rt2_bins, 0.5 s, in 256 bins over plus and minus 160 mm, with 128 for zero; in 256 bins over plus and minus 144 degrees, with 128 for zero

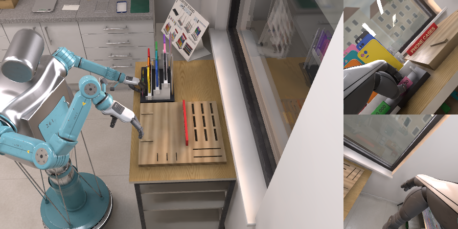R 538 -73 526, 0 0 -100, 100 0 0, 96, tips 15 -12 123, 21 106 124, 4 106 125. L 271 578 35, 45 16 -88, -86 -21 -47, 0, tips 17 -45 121, 22 -59 124, 4 -56 124. Base. Camera 967 -732 1466, -24 62 -75, 94 35 0

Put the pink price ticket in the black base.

0 128 128 128 128 128 128 0 128 128 128 128 128 128 128 128 128 128 128 128 128 128 128 232 127 141 131 128 118 130 128 120 130 128 128 128
